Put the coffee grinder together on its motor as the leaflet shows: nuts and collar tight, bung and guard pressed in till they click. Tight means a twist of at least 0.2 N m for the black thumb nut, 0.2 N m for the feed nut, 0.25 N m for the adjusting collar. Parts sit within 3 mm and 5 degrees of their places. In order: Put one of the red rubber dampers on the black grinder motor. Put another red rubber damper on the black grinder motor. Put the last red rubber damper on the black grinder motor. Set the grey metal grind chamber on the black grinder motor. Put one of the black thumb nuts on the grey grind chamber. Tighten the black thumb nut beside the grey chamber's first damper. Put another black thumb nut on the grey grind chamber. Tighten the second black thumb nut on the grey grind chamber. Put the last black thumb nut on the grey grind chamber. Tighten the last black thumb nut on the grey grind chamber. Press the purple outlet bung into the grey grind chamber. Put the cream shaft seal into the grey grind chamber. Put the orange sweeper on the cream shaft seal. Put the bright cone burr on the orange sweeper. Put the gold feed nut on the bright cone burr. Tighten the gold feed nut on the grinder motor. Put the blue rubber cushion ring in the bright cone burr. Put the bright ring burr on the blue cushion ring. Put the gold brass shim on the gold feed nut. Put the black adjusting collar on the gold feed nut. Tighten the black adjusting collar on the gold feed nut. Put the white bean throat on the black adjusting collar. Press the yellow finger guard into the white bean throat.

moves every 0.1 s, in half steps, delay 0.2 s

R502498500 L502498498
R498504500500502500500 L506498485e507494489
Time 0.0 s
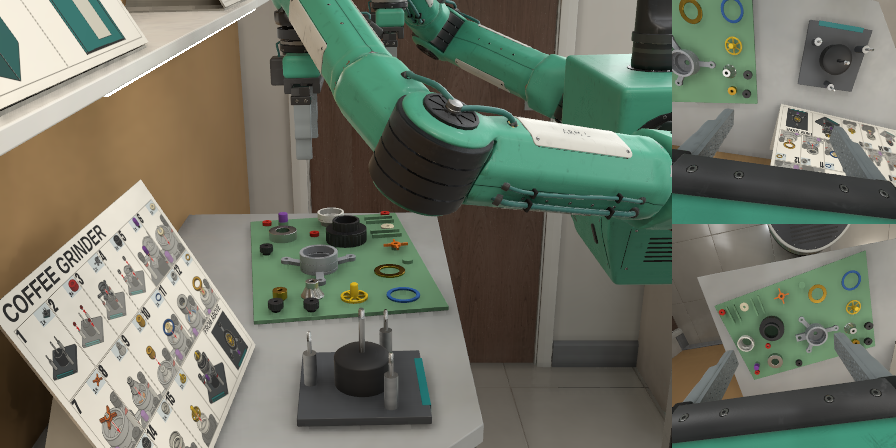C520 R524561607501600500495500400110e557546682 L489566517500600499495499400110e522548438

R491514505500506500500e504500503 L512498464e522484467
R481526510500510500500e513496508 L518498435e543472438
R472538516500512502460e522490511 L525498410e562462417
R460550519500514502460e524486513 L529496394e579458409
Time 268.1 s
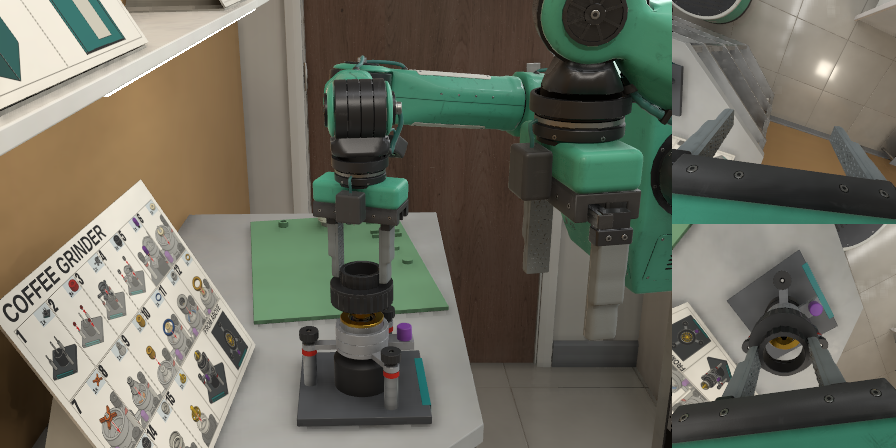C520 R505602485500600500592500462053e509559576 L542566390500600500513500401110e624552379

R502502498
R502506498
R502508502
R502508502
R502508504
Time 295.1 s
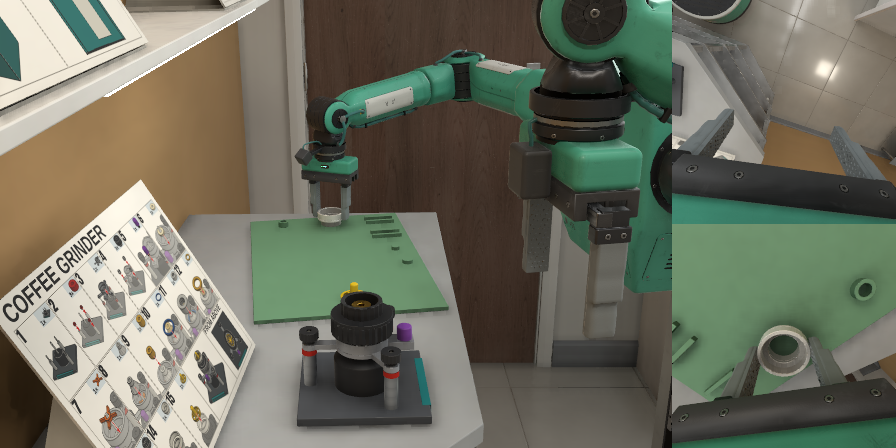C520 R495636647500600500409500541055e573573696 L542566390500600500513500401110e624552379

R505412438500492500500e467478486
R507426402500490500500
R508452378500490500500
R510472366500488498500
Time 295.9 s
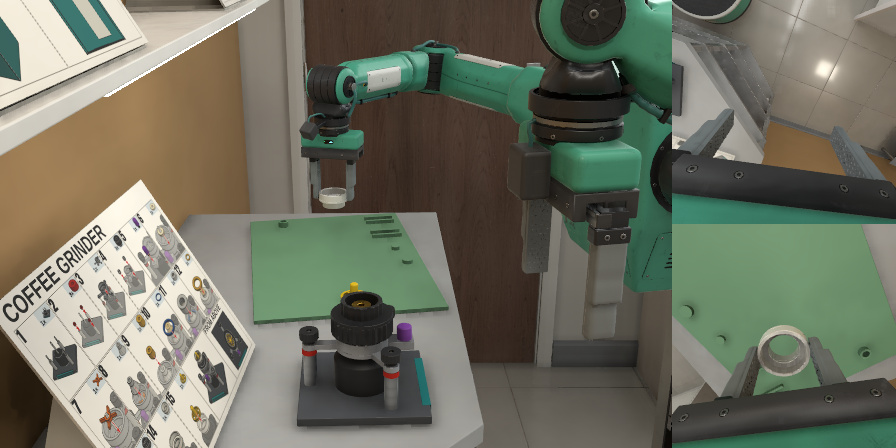C520 R497616606500600501404500527055e548565683 L541566390500600500513500401110e624552379

R510480364498486500500
R510482362498486500500
R511482362498486500500e417478394
R510480364498486500500
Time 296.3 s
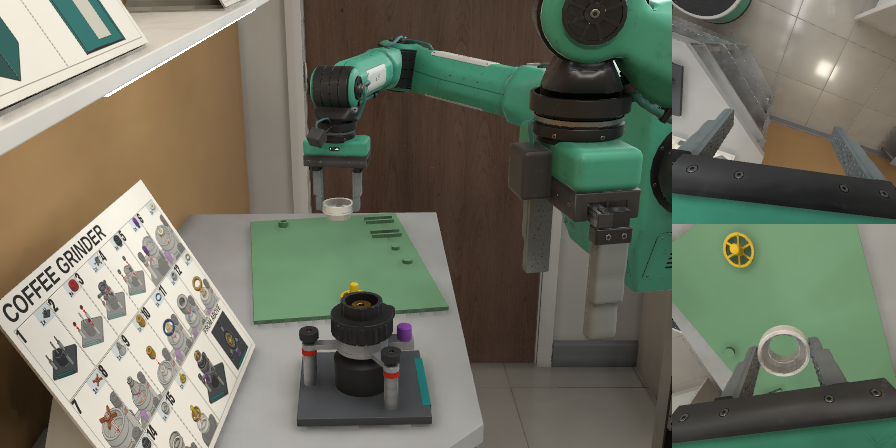C520 R499612578501600501402500518055e529561665 L542566390500600500513500401110e624552379

R510478362498486500500
R510480366498486500500
R510482366498486502500
R510480366498486502500e460480370
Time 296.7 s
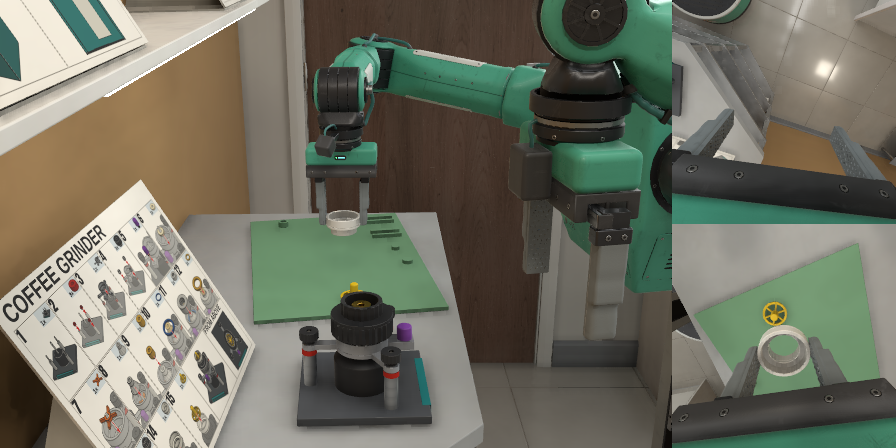C520 R501608549501600501400501507055e514557640 L542566390500600500513500401110e624552379

R510480364498488500500
R510480366498488500500
R510482366498488500500
R508480368498488502500
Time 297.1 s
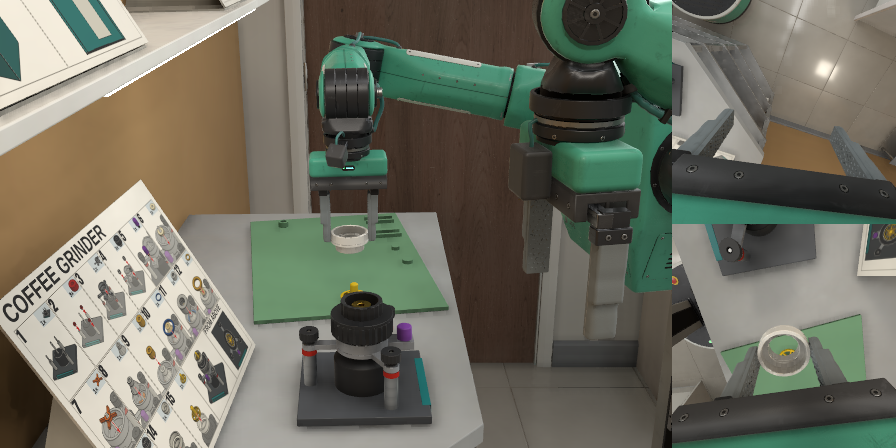C520 R503604520501600501400501498055e508553612 L542566390500600500513500401110e624552379

R508482372500488502500
R507488386500490502500
R506496408498492502500
R503506440498492502500
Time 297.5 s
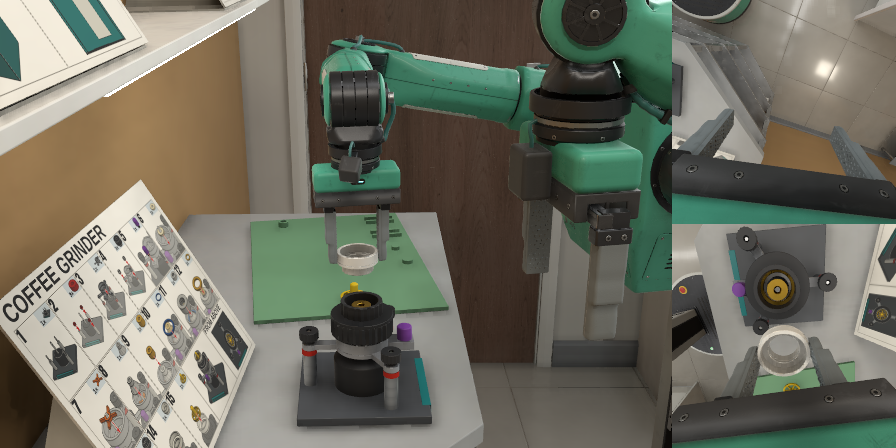C520 R504601493501600502401501490055e509552585 L542566390500600500513500401110e624552379

R500514468498494500500
R500510490498496500500
hold
hold
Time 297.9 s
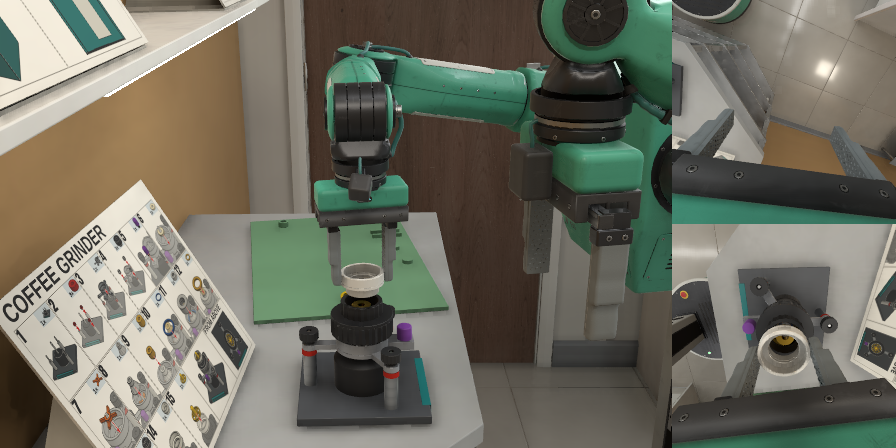C520 R505603484501600501401501485055e510553576 L542566390500600500513500401110e624552379

hold
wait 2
R500498504
R500498506
hold
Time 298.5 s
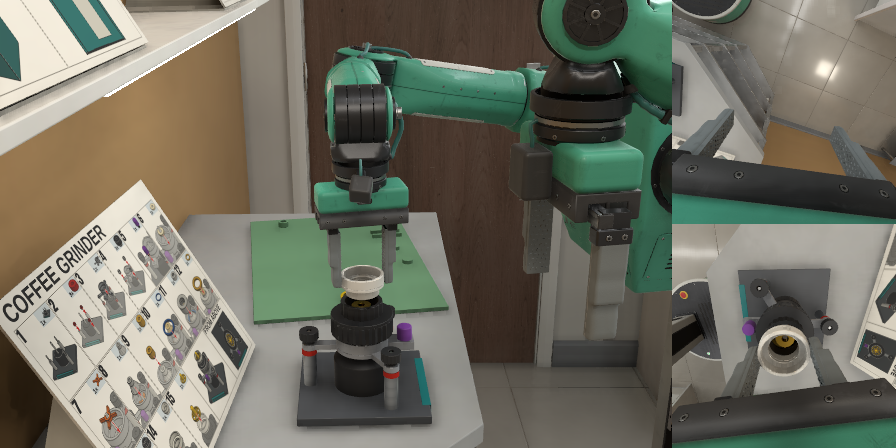C520 R505603484501600500401501485055e510553576 L542566390500600500513500401110e624552379

hold
hold
R504500502
R504504502
R502506502
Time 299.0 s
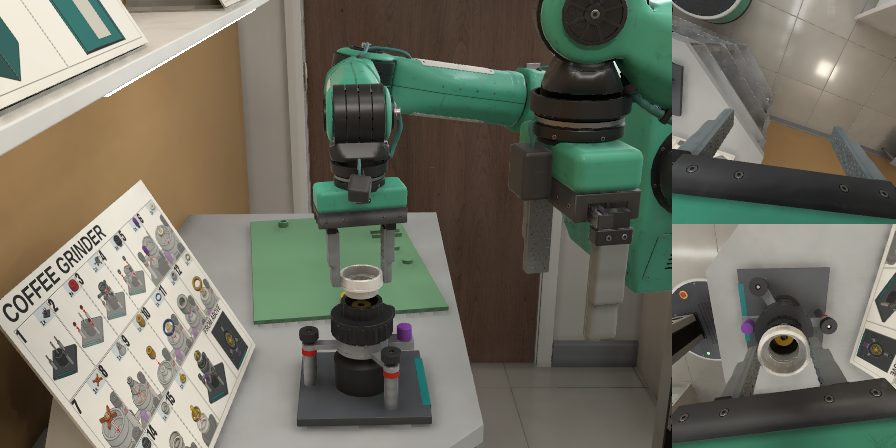C520 R504603484501600500401501485055e510553577 L542566390500600500513500401110e624552379

R502508502
R502510502
R502510502
R502508504
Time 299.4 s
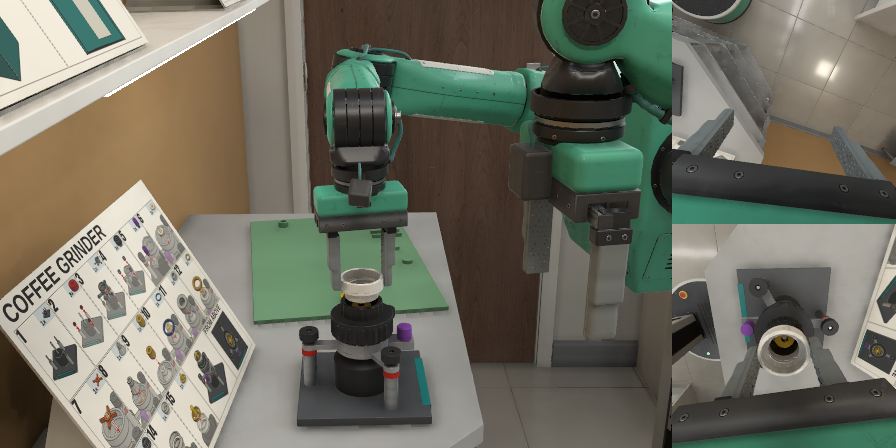C520 R505605484501600500401501485055e510554577 L542566390500600500513500401110e624552379

R502508504
R502512502
R502510502
R504508502
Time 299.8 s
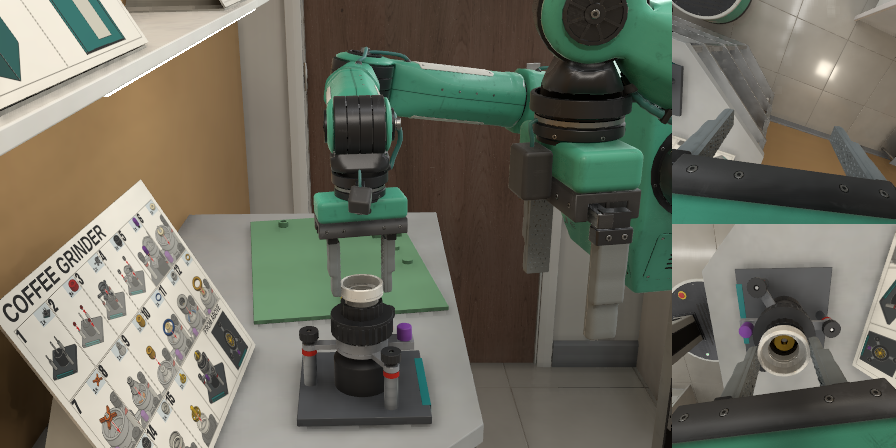C520 R504608484501600500401501485055e510555577 L542566390500600500513500401110e624552379

hold
hold
hold
R502500502500500500514
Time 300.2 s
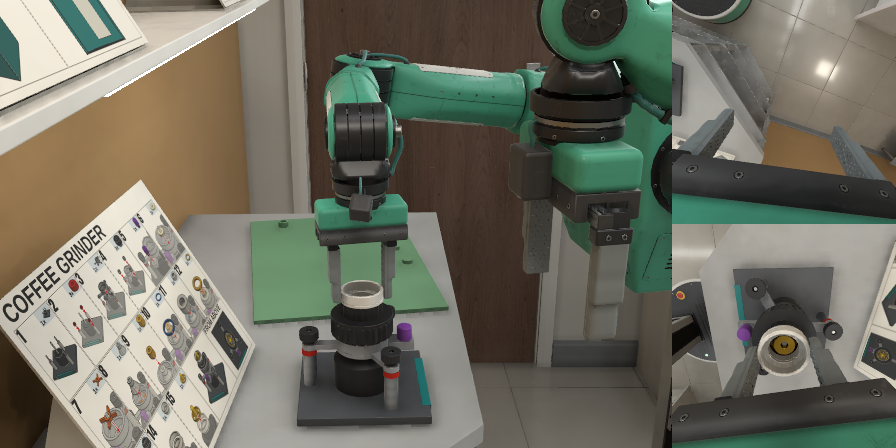C520 R505609484500600500401500485055e509556577 L542566390500600500513500401110e624552379

R502500502500500500507
hold
hold
R502484504
R502462506500498500500
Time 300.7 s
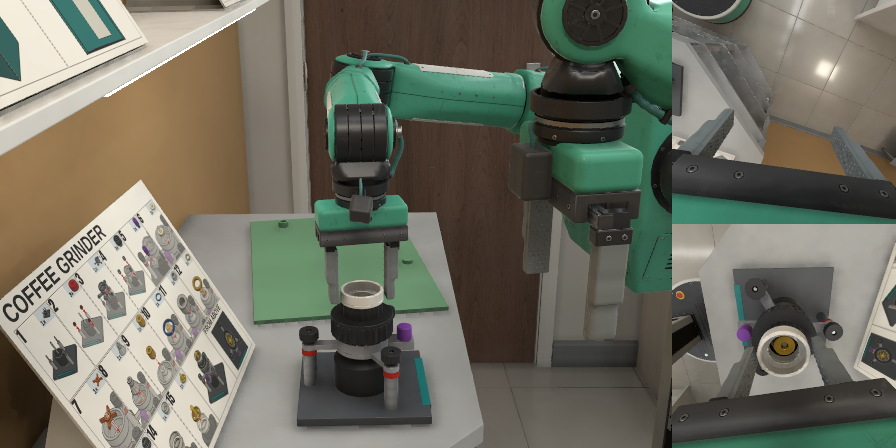C520 R505609484500600501401500485062e510556577 L542566390500600500513500401110e624552379

R502454532500496500500
R502464578500494500500
R500484620500492500500
R498502638500492500500
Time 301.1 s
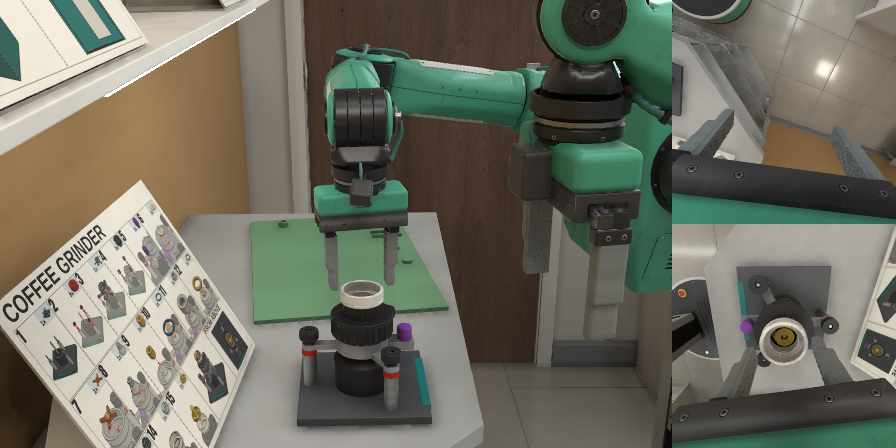C520 R505603488500600501401500483062e509552584 L542566390500600500513500401110e624552379

R499514640500492500468
R501518640500492498500
R501522638500492498500
R499528638502492500500
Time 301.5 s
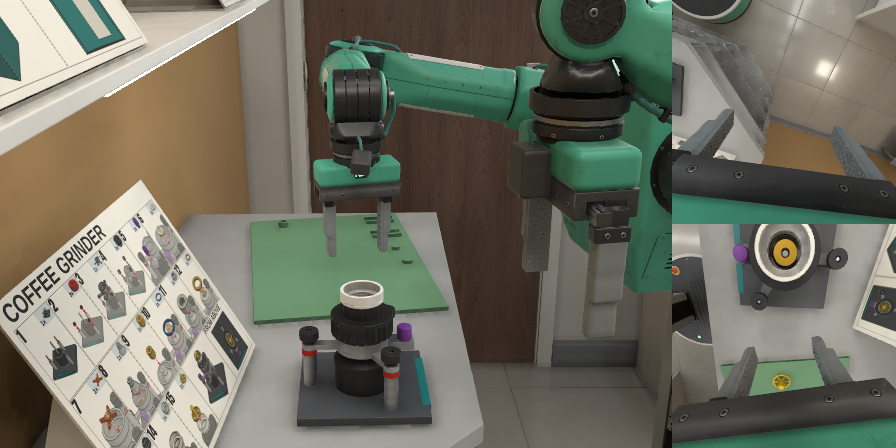C520 R504604516500600500403500478048e507555612 L542566390500600500513500401110e624552379

R500544630502492500500
R500566618502492498500e533536612
R502582592500494498500
R501586558500494500500
